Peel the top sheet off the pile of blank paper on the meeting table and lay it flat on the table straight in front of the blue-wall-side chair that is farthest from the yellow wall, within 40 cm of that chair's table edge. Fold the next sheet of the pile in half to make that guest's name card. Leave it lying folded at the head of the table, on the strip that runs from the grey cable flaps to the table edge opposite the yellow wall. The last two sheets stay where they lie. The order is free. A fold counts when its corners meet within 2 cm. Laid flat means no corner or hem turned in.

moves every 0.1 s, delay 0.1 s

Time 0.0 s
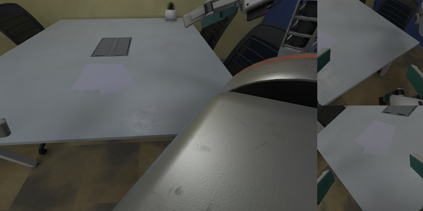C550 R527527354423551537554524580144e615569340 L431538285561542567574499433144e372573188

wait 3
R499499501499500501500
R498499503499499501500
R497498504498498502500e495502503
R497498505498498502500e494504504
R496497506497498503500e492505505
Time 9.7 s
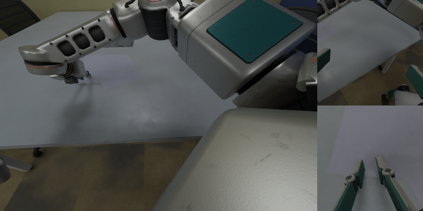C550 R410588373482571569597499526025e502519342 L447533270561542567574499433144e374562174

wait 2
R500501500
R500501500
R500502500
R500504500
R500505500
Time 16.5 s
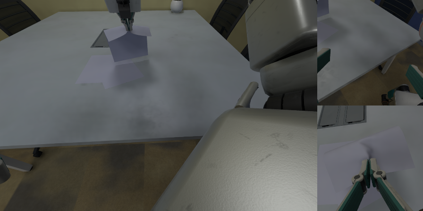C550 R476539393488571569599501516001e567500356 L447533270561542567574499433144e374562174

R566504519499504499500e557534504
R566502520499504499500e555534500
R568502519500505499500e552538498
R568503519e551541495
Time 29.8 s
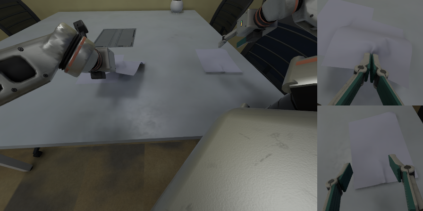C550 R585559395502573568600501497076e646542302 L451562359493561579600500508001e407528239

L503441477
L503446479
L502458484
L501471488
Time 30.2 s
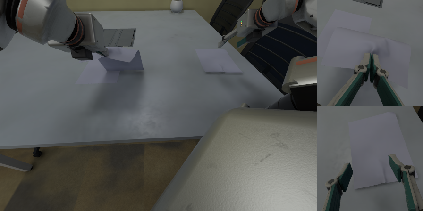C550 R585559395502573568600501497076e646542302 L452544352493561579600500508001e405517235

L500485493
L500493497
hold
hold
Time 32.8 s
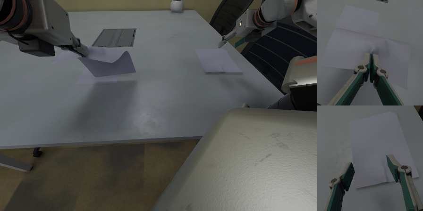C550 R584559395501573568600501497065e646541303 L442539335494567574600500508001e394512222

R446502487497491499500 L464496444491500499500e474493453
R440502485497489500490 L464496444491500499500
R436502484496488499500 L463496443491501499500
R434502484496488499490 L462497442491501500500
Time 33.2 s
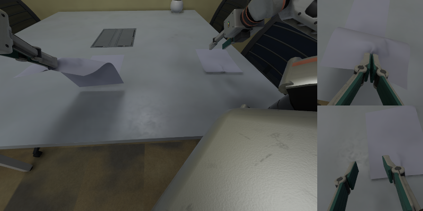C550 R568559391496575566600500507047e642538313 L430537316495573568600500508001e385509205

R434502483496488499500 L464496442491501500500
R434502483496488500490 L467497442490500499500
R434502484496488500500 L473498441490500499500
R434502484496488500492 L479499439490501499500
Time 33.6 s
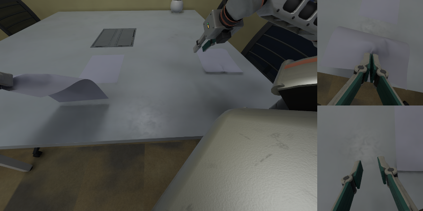C550 R546560385488578561598499521028e632535329 L418536297496579561600500507001e379508188

R435502483496488500500 L486500436490502499500
R436502481497487500496 L492501434490502499500
R439504475497486500500 L496502432489502499500
R442507468498485500500e457499530 L497502431489502500500
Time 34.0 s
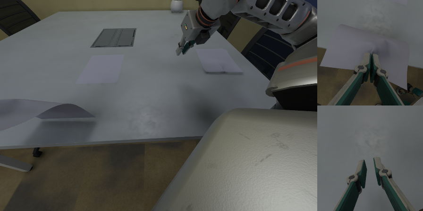C550 R521560379479581555593500536016e612535348 L412536273497586551600500506001e376508167

R446509462499484500500e461497524 L497502431489502499500
R450510457500482500500 L497502433489502499500
R452512454500482500500 L497507438490502499500
R452513453500481500500 L498514446491502499500
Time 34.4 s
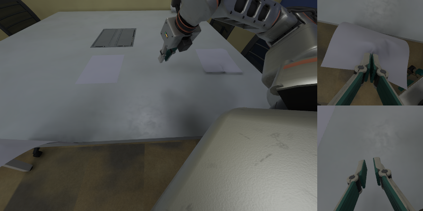C550 R504563369471582550586500551016e602534354 L411537253498590543600500504001e377508155

R452513453499481500500 L498527459493501500500
R452512453499481501500 L498539472495501500500
R452512453499481501500e451503514 L499549485
R452512452500481501500 L500551494e498522486
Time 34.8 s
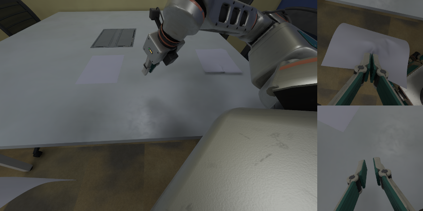C550 R488568353461582542573500568016e587536361 L410545238499594535600500502001e377513143

R452512452500481500500 L500542498
R454511453500482501500 L501529499
R456511455499483501500 L501516499
R460511459499484501500
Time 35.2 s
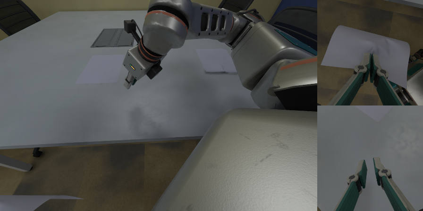C550 R470572335452582532555499584016e564537365 L410560236499594534600500502001e377520139

R469508468499488500500
R479506478500491500500
R488503488
hold
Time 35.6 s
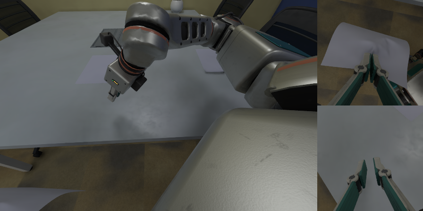C550 R460574325448582525543500590016e553539365 L410561236499594534600500502001e377520139

hold
hold
hold
hold
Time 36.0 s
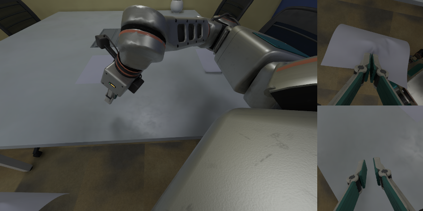C550 R459575324448582524542500591016e553539365 L410561236499594534600500502001e377520139

L500503506
L500507513
L501513525
L501517536
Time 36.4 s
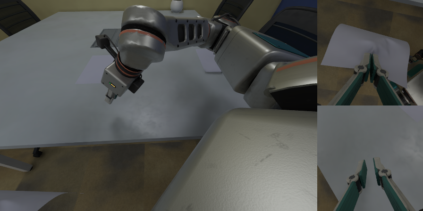C550 R459575324448582524542500591016e553539365 L410562237499594534600500502001e377520140

L502519547501500500500
L503517555502500500500
L504513559503501500500
L505510560504501500500
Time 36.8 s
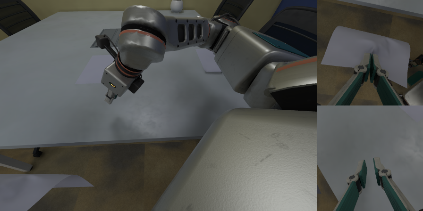C550 R459575324448582524542500591016e553539365 L411568251500594534600500502001e373521155

L505507560504502500500
L505505559504501501500
L505503558504501501500e506497550
L505502558
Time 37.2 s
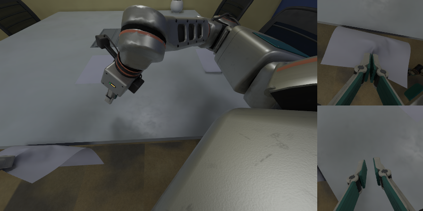C550 R459575324448582524542500591016e553539365 L413571274500593537600500500001e373521178

L504500557502501500500
L504500557
L504501556
L504500556
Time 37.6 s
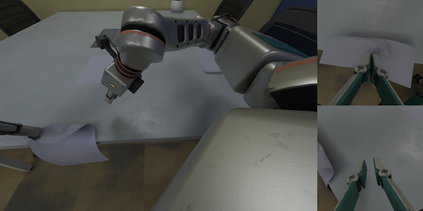C550 R459575324448582524542500591016e553539365 L414572291501593538600499499001e376521191

L504500555
L504500555501501501500
L504500555
L504499555
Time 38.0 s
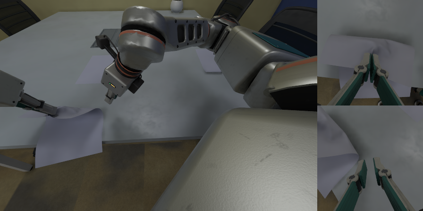C550 R459575324448582524542500591016e553539365 L415572310501593538600499499001e382520207

L504499556
L504500555
L503500552502501500500
L503500547
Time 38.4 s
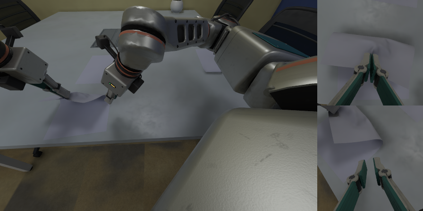C550 R459575324448582524542500591016e553539365 L417572328501593538600500498001e393521223

L502499537
L502499526
L500499514
hold
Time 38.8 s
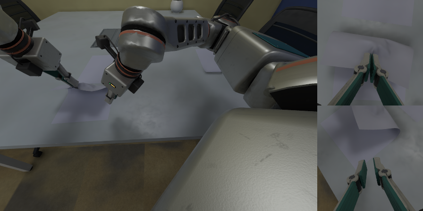C550 R459575324448582524542500591016e553539365 L418572342502592539600499497001e402522234

hold
hold
hold
R500502500500498502500 L500500500
R500504499501496503497
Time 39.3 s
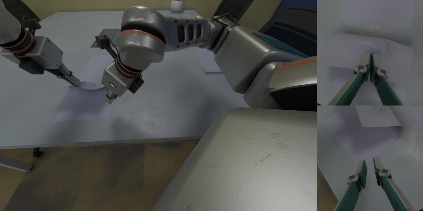C550 R459575324448582524542500591016e554539365 L418572343501592539600500497001e404522235

R500509499501491506500
R499514498502487509500
R499518498503484511500
R497519498503483512500
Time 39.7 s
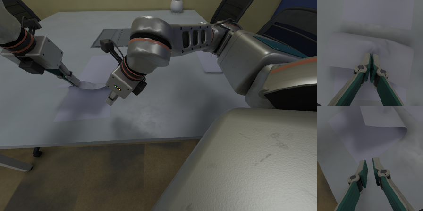C550 R459578324441578521534501594013e559544365 L418572343501592539600500497001e404522235

R495519497503483512500
R493519496503485511500
R488519495502489509500
R482518496501493506500
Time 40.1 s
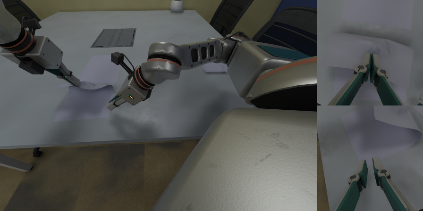C550 R457584323429569511516501599013e573552363 L418572343501592539600500497001e403522235

R481517497
R483515498
R489511498
R493507499
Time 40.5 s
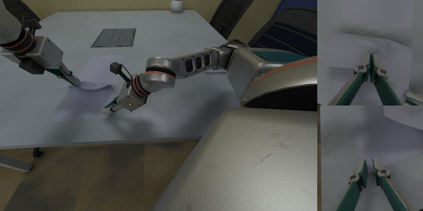C550 R451591322425565507510500600013e571558362 L418572343501592539600500497001e404522235

hold
R499502500 L500500500
hold
R500501500500500500497
hold
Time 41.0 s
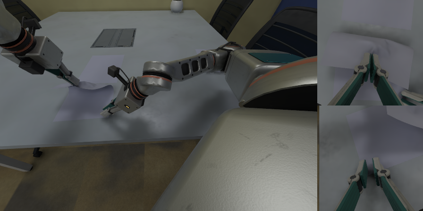C550 R450592322424565507510500600013e570559362 L418572343501592539600500497001e403522235

hold
R500501500500500500494
R500501500500500500505
R500501500500500500509
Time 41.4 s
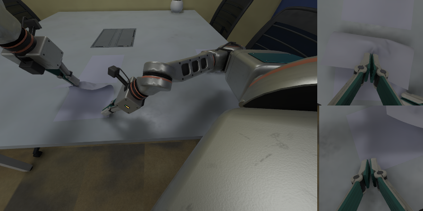C550 R450592322424565507510500600003e570559362 L418572343501592539600500497001e404522235

hold
hold
hold
hold
L501500496500499500500
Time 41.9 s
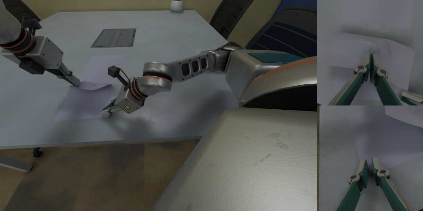C550 R450592322424565507510500600012e570559362 L418572343501592539600500497001e404522235

L502499491501498500500
L504499482503496500500
R500501500 L506499474505494500500
L508500466507493500500
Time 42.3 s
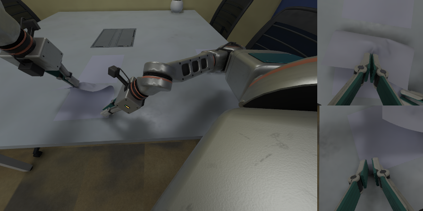C550 R450592322424565507510500600012e570559362 L419572340500591541600500500001e398522230

L509500461507492500500
L510501460508492500500
L509503462508492500500
L508510468511494501500
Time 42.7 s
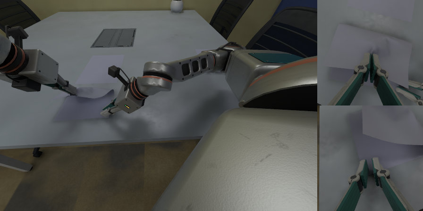C550 R450592322424565507509500600012e570559362 L421572329495587549600500509001e390522220

L505518475514495502500
L503526484516497502500
L502530491517499502500
L502531496514500501500
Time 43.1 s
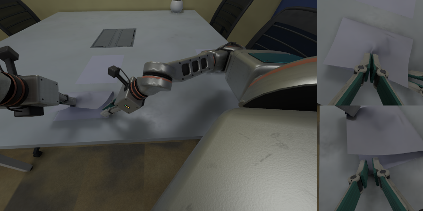C550 R450592322424565507509500600012e570559362 L423577319490579561599500515001e382528210

L502531498510501501500
L501527499
L501523500
L500516500
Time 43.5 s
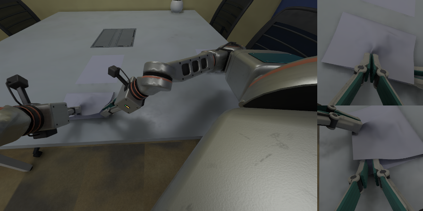C550 R450592322424565507510500600012e570559362 L424587318490570571599500515001e379539205

L500511500
L500506500
hold
hold
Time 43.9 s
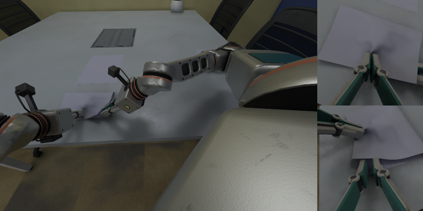C550 R450592322424565507510500600012e570559362 L424591318490569571599500515001e379542205

hold
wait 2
R501500500
R503498501 L500502500
R510495501e510491501
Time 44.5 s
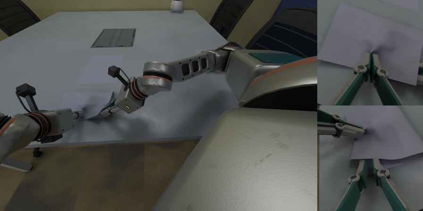C550 R450592322424565507510500600012e570559362 L424591318490569571599500515001e379542205

R518492503
R523489508500502499500
R522486515500504498503
R514481527499507498503
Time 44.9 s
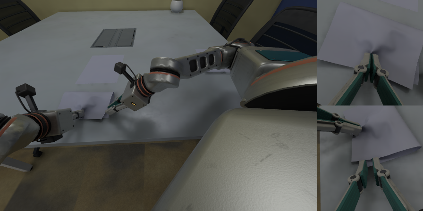C550 R456589323425565508511500599013e575556362 L424591318490569571599500515001e379543205

R504476539499511497503
R494473547499513496496
R485472549499514496500 L499502500
R475477542499513496500e469487507
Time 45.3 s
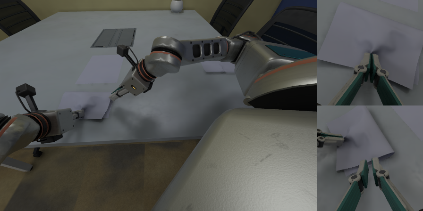C550 R457581336429568516523501597010e579551362 L424591318490569571599500515001e379543205

R466482533500511497500e458490507
R453490519e446495506
R443496508e439500503
R437502500500502500500e435502499
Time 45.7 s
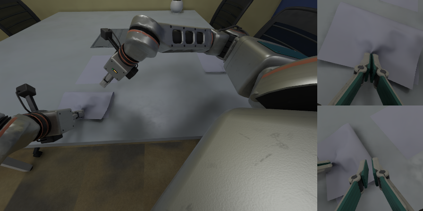C550 R445575347433571523533501594010e566547364 L424591318490569571599500515001e379543205

R436503497
R439506495
R445509496
R458515496 L500502500
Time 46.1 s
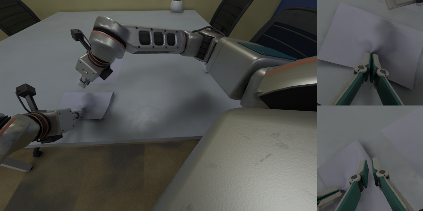C550 R424577346434571524534501594010e545548363 L424591318490569571599500515001e379543205

R472520498
R485524499
R494525499
R498521500
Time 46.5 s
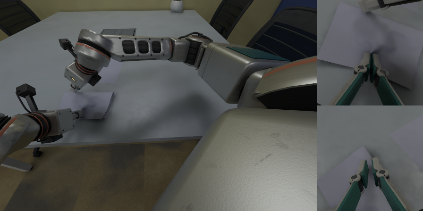C550 R414583345434571524535500594010e535552361 L424591318490569571599500515001e379543205

R500515499
R503508500
R508504500
R516502501
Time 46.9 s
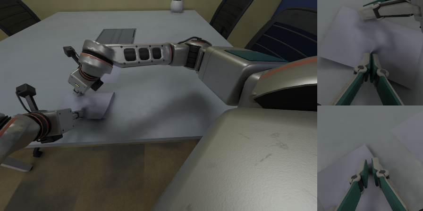C550 R415588345433570524535500594010e536555360 L424591318490569571599500515001e379543205

R523501502
R529501502
R533501503
R535501503
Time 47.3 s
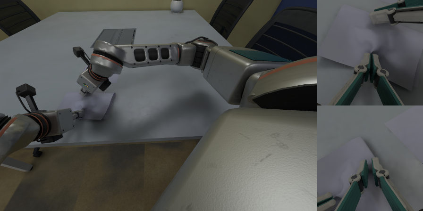C550 R423588346433570524535500594010e542555362 L424591318490569571599500515001e379543205

R537500503
R537500503
R536500503
R534501502
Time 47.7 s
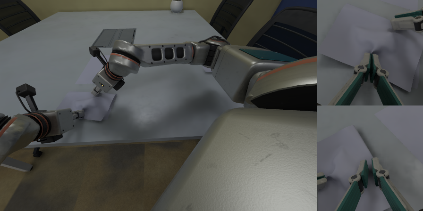C550 R435588347433570524535500594010e554555363 L424591318490569571599500515001e379543205

R530501502
R523501501
R516500501
R509501501
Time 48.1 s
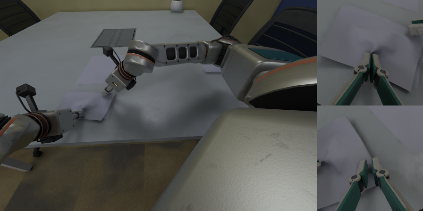C550 R444588347433570524535500594010e565554363 L424591318490569571599500515001e379543205

hold
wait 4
R500500500
hold
hold
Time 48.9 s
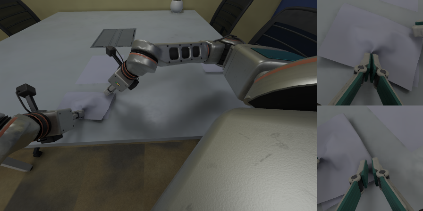C550 R446588347433570524535500594010e567554363 L424591318490569571599500515001e379543205

hold
L499503500500499500524
L499503501
L499503501500500500540
L500503501499500500540
L500504500499500500529
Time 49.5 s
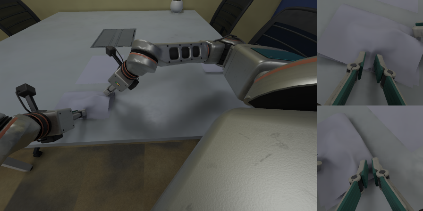C550 R446588347433570524535500594010e567554363 L424591319489569572599500515041e379543205

hold
L500504499499500500524
L500505500
L499505502
